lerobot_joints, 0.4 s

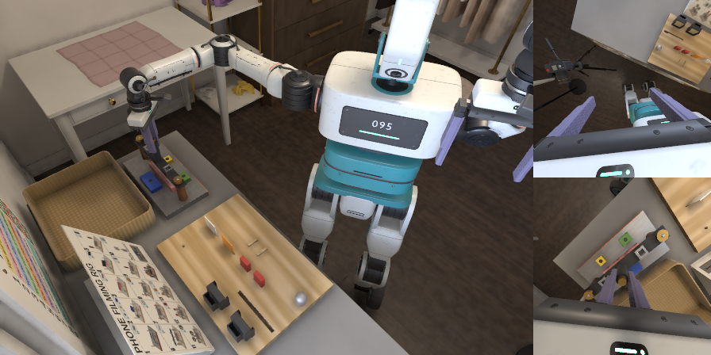R joints 89 119 -88 86 -90 91 47, 160 -704 181, 0 0 -100, 99 17 0, 25. L joints 162 33 -117 90 147 -109 52, 325 183 536, 0 0 -100, 0 -100 0, 128. Torso joints 386. Base. Camera 915 -40 1052, -63 -22 -75, -32 95 -1
{"right_j1.pos": 88.6, "right_j2.pos": 118.7, "right_j3.pos": -87.8, "right_j4.pos": 85.7, "right_j5.pos": -89.5, "right_j6.pos": 90.8, "right_j7.pos": 47.2, "right_grip.pos": 19, "left_j1.pos": 161.5, "left_j2.pos": 33.2, "left_j3.pos": -117.0, "left_j4.pos": 89.9, "left_j5.pos": 146.9, "left_j6.pos": -108.6, "left_j7.pos": 51.9, "left_grip.pos": 100, "t1.pos": 385.7, "forward.pos": 0.0, "left.pos": 0.0, "turn_left.pos": 0.0}

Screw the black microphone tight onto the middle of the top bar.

{"right_j1.pos": 89.7, "right_j2.pos": 118.7, "right_j3.pos": -88.1, "right_j4.pos": 86.0, "right_j5.pos": -90.0, "right_j6.pos": 91.5, "right_j7.pos": 98.9, "right_grip.pos": 15, "left_j1.pos": 161.5, "left_j2.pos": 33.2, "left_j3.pos": -117.0, "left_j4.pos": 89.8, "left_j5.pos": 146.9, "left_j6.pos": -108.7, "left_j7.pos": 51.9, "left_grip.pos": 100, "t1.pos": 385.3, "forward.pos": 0.0, "left.pos": 0.0, "turn_left.pos": 0.0}
